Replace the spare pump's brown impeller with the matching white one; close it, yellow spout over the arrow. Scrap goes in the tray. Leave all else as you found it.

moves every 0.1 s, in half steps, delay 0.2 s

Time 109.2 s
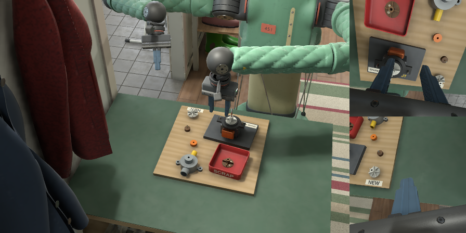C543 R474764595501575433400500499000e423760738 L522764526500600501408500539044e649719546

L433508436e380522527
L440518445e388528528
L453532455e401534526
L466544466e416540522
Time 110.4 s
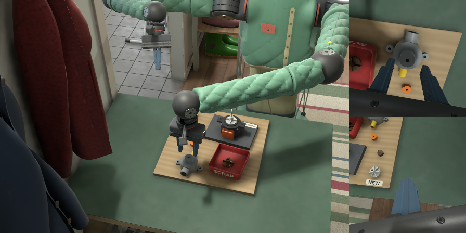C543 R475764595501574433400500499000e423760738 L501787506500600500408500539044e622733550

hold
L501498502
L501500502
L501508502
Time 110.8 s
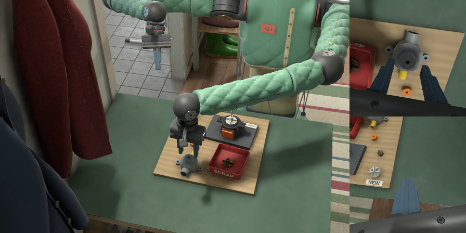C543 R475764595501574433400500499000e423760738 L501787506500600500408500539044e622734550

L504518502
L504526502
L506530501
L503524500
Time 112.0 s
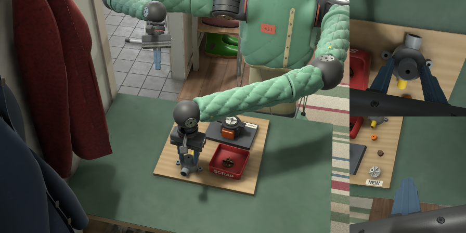C543 R475764595501574433400500499000e423760738 L501795506500600500408500539029e622738549

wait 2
L502488503
L502476503
L504456502
L504442502e467478520
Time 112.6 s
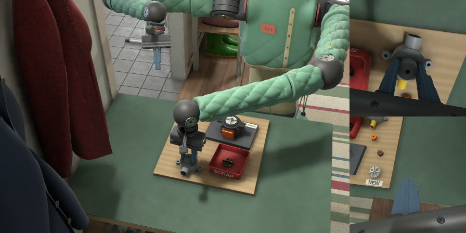C543 R475764595501574433400500499000e423760738 L501793506500600500408500539029e622737549

L504422502e460464523
L504408502
L508404507
L515404513
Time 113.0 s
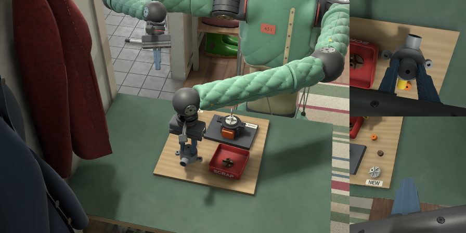C543 R475764595501574433400500499000e423760738 L501777506500600500408500539029e622729551

L536414530e506456511
L556432550
L572456564
L578482571
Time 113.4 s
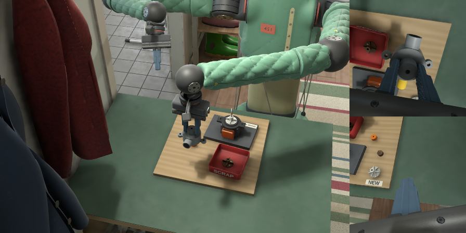C543 R475764595501574433400500499000e423760738 L508759512500600499408500539029e631718551

L580494575e567490486
L580500575e565490490
L580502575e560494492
L576502573e554498494
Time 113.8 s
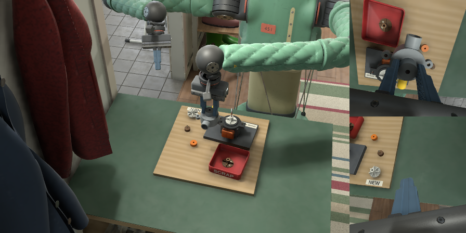C543 R475764595501574433400500499000e423760738 L524757528500600499408500539029e651714547

L567500564e540498497
L555504551e526500498
L537514535e509506498
L523526523e495512496
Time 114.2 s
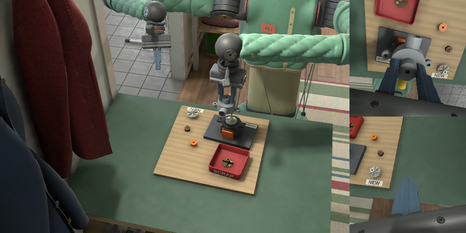C543 R475764595501574433400500499000e423760738 L538757541500600499408500539029e666713546

L513536513
L506536505
L504530502
L504522502
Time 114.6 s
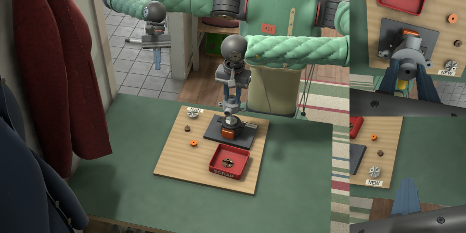C543 R475764595501574433400500499000e423760738 L541764544500600500408500539029e669716545

L504512502
L503504500
hold
hold
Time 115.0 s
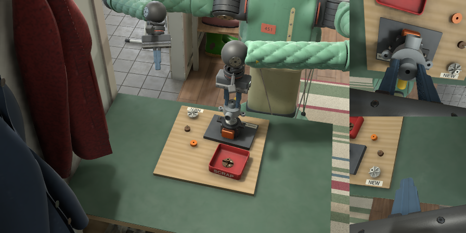C543 R475764595501574433400500499000e423760738 L541767544500600500408500539029e670718545

hold
L503502500
L503506500
L503510500
L503510500
L503510500
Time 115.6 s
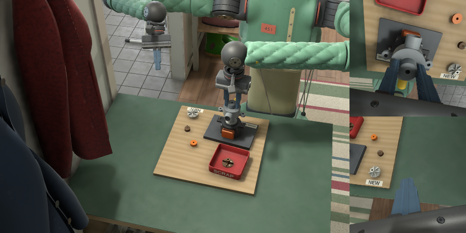C543 R475764595501574433400500499000e423760738 L541768544500600500408500539029e670719544

L501510502
L501510502
L503510500
L504510502
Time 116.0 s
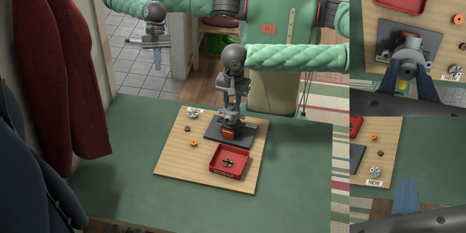C543 R475764595501574433400500499000e423760738 L541771544500600500408500539029e669720544

L504510502
L501510502e474504500
L501510502e474504500
L501510502e474504500
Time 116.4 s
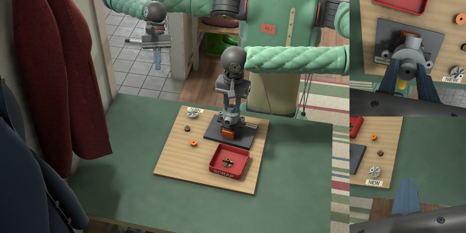C543 R475764595501574433400500499000e423760738 L541773544500600500408500539029e670721544

L503510500
L503514500
L503520500
L503524500
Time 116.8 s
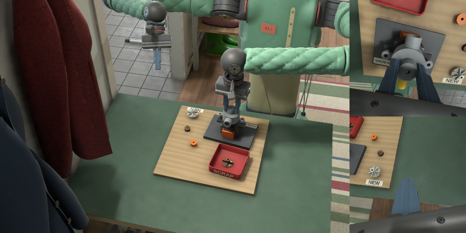C543 R475764595501574433400500499000e423760738 L541774544500600500408500539029e669721544

L503500500
hold
hold
hold
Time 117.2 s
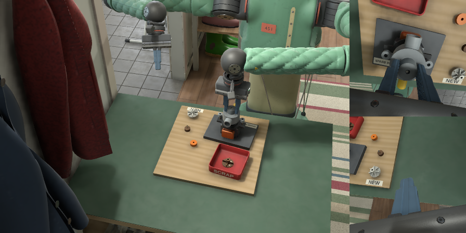C543 R475765595501575433400500499000e423760738 L541774544500600500408500539029e669721544

hold
hold
hold
L504500502
hold
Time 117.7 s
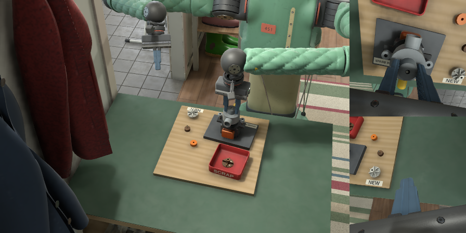C543 R475764595501574433400500499000e423760738 L541774544500600500408500539029e670721544

L504506502
L502508503
L502510503
L501510502
L503510500
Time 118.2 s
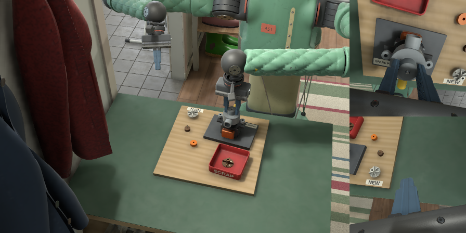C543 R475764595501574433400500499000e423760738 L541776544500600500408500539029e670722543

L503510500
L504508502
L502506503
hold
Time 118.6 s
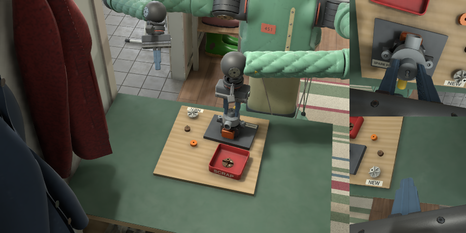C543 R475764595501574433400500499000e423760738 L541778544500600500408500539029e670724543

L501504502
hold
hold
L501498502
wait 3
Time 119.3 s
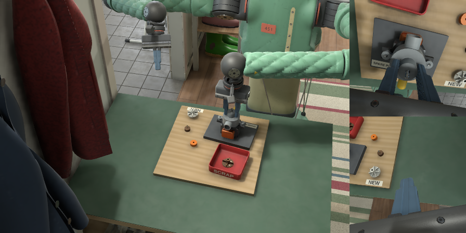C543 R475764595501575433400500499000e423760738 L541778544500600500408500539029e669724543

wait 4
L502498503500500500514
hold
hold
L503500500
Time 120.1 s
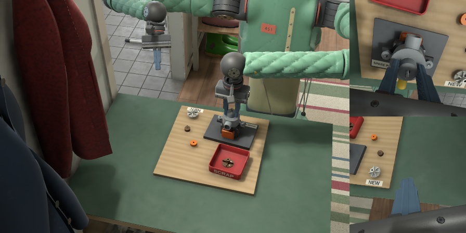C543 R475764595501574433400500499000e423760738 L541778544501600500408501539043e669723543

hold
L503492500
L503480500501500502500
L503458500500498503500
L499438498498494501496
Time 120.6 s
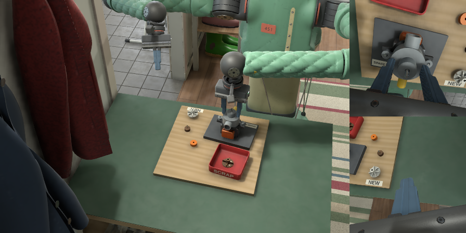C543 R475764595501574433400500499000e423760738 L541775544500600500408500539043e669723543

L470442490500484500500
L439460479500474500500e407476514
L418482472500472500500e391484516
R501500502 L410492471500472500500e379496517
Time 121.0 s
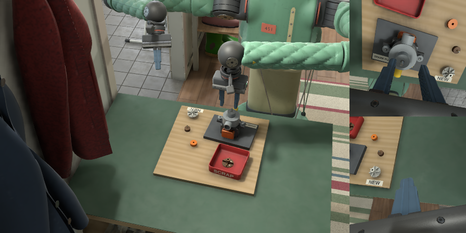C543 R475764595501574433400500499000e423760738 L534765541500600500404500528039e663717545

L415508472500472500500e385508518
L420516475498472501500e389512520
L436532479498472501500
L449546483498472501500
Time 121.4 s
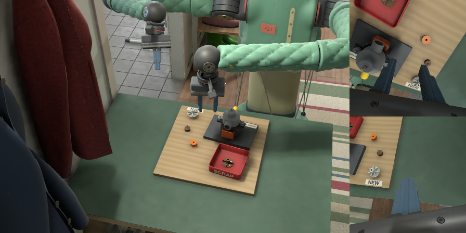C543 R474765595501575433400500499000e423760738 L515766535500600500400500508039e643717548

L466560488498474501500
L480568493498476501500
L493574498500478503500e463536501
L500572500498478501500
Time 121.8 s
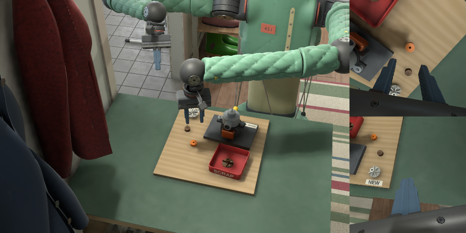C543 R475764595501574433400500499000e423760738 L506778532500600500401500488039e634723548

L503564500498482501500
L504560502500484500500
L504540502500488500500
L501524502
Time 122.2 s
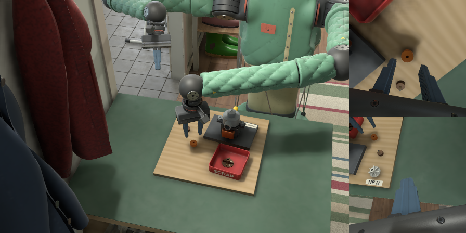C543 R475764595501574433400500499000e423760738 L506794532500600500404500472039e634729547

L501510502500498500500
hold
hold
hold
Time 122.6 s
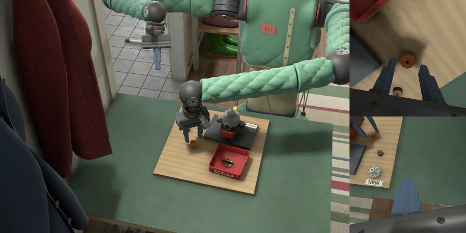C543 R475764595501574433400500499000e423760738 L506796532500600500404500471039e633731547

hold
L503506500
L503514500
L504524502
L504528502e474518505
L504524502e472514506
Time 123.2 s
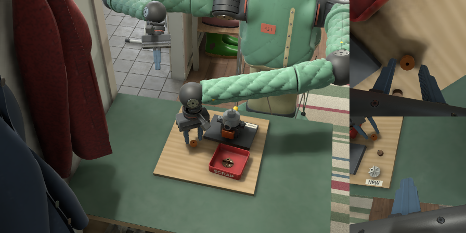C543 R475764595501574433400500499000e423760738 L506799532500600500404500471039e633733546

L503514500
L501508502
hold
hold
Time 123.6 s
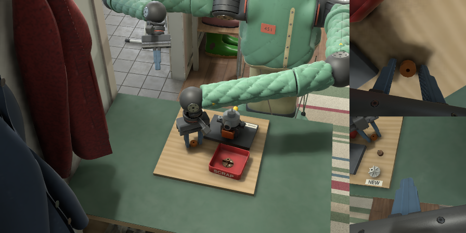C543 R475764595501574433400500499000e423760738 L506803532500600500404500471039e633734546

L504498502501500502480
hold
hold
hold
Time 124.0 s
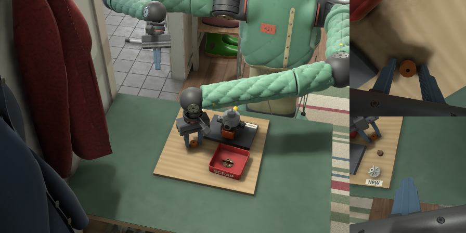C543 R475764595501574433400500499000e423760738 L506803532500600500404500471025e634734546

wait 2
L503488500
L503476500497498500500
L503462500497492500500
L501448502500488500500
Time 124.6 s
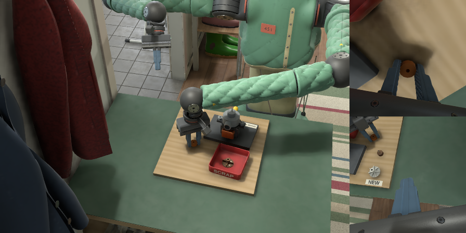C543 R475764595501574433400500499000e423760738 L506802532500600500404500471024e634733546

L503428500500480500500e472468516
L504416502500472500500e475456520
L505408504500468500500e475458520
L512412506500468500500e482458519
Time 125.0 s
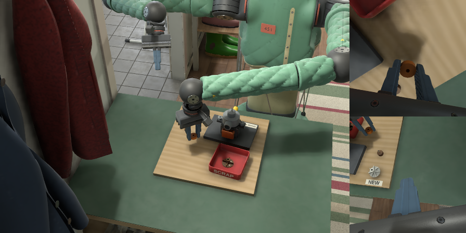C543 R475764595501574433400500499000e423760738 L506789532500600500409500459024e634724548

L525420509500466500500
L540434512500466500500
L556450517500466500500
L570466525501466502500
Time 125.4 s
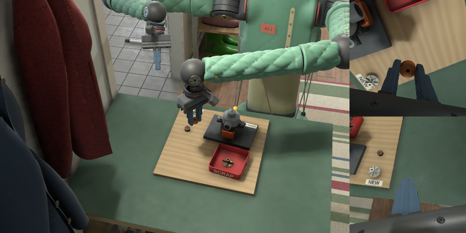C543 R475764595501574433400500499000e423760738 L509771533500600499422500438024e639714550

L585482528501464502500e556476497
L592492530500466500500e560476499
L589496530502470499500e556482500
L574502527502476499500
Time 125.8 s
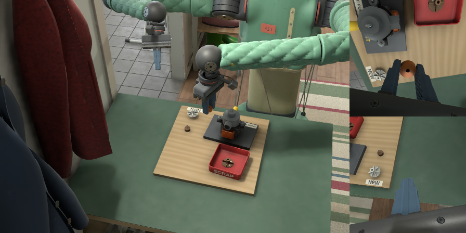C543 R475764595501574433400500499000e423760738 L525765538499600499441499420024e657707549

L556508520502480499500
L541516514500486500500
L525518509500492500500
L511516504
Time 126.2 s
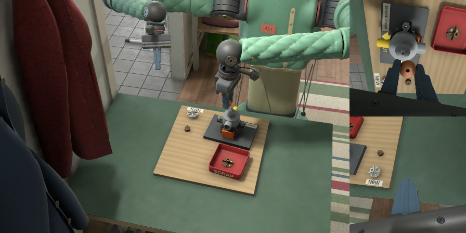C543 R475764595501574433400500499000e423760738 L539766543500600500455499410024e669706549

L504510502
hold
hold
hold
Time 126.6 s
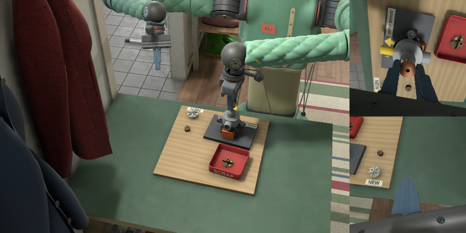C543 R475764595501574433400500499000e423760738 L541769544500600499458500409024e670707549

L504500502
L504504502
L503508500
L503508500
L503508500
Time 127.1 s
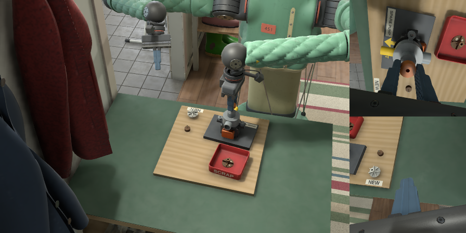C543 R475764595501574433400500499000e423760738 L541770544500600499457500409024e670707548

L503508500
L504508502
L504508502
L503508500
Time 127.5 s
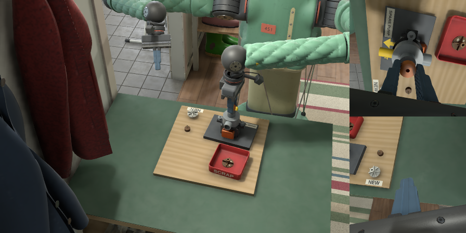C543 R475764595501574433400500499000e423760738 L541772544500600500457500409024e670708548

L504506502
L504506502500500500500
hold
L504500502
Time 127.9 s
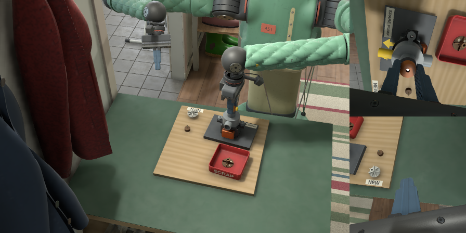C543 R475764595501574433400500499000e423760738 L541773544500600500457500409024e670709548

hold
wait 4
L504500502500538500500
L504500502500578500500
L504500502500598500500e473534488
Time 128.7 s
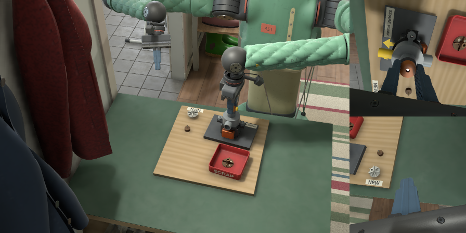C543 R475764595501574433400500499000e423760738 L541773544500600500448499414024e670710547

L504500502500604500500
L504500502500608500500e471534489
L503500500500610500500
L503500500500610500500e471530492
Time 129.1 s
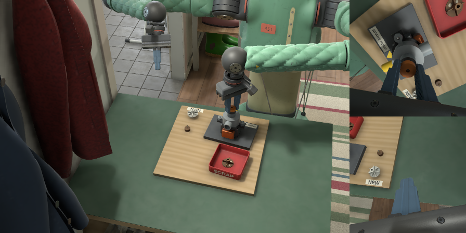C543 R475764595501574433400500499000e423760738 L541773544500600500404500473024e670717545

L503500500500606500500
L503500500500606500500
L501500502500606500500e470530493
L501500502500610500500
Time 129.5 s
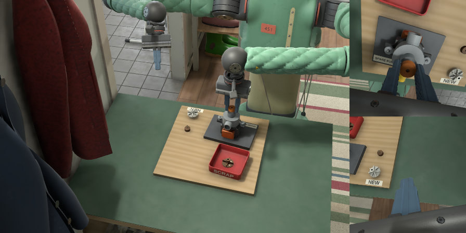C543 R475764595501574433400500499000e423760738 L541773544500600500420500560024e670724543

L501500502498608501500e471524495
L501500502498606501500
L501500502500608500500
L501500502500608500500e472522496
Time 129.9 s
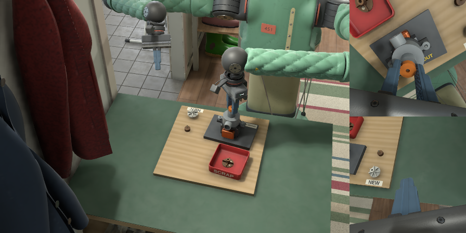C543 R475764595501574433400500499000e423760738 L541773544500600500479500598024e670729542

L501500502498608501500
L501500502498608501500
L502500503500606500500e473518498
L502502503500608500500
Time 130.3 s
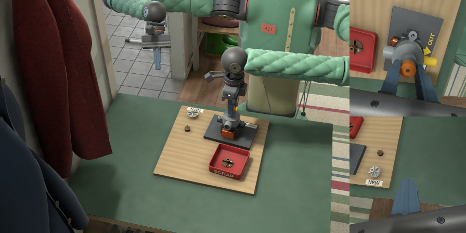C543 R475764595501574433400500499000e423760738 L541773544500600500556500583024e669735541

L502502503500608500500
L502502503500608500500e473520498
L502502503500608500500
L502502503500608500500e476518498
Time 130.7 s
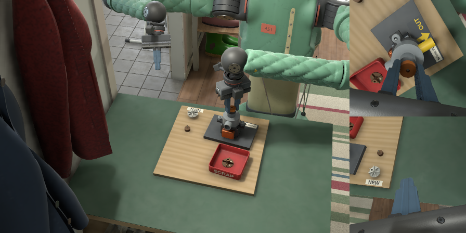C543 R475764595501574433400500499000e423760738 L541773544500600500599500517024e668738540

L502502503501608502500
L502502503501608502500e472516499
L502502503500608500500
L502502503500598500500
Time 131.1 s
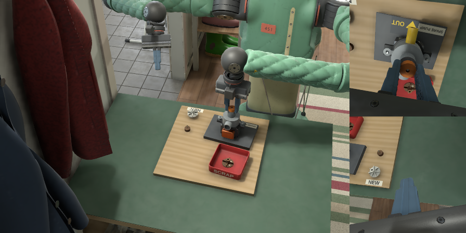C543 R475764595501574433400500499000e423760738 L541773544500600499573500432024e667741540

L502502503501582502500e474514500
L502502503500550500500
hold
hold
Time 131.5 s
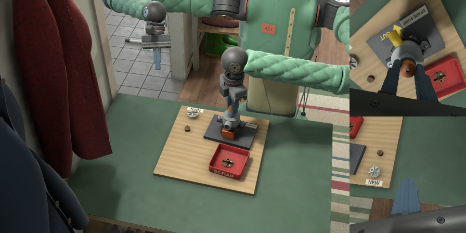C543 R475764595501574433400500499000e423760738 L541773544500600499533499406024e667743539

hold
L502500503500500500500
hold
hold
hold
L501500502500498500511
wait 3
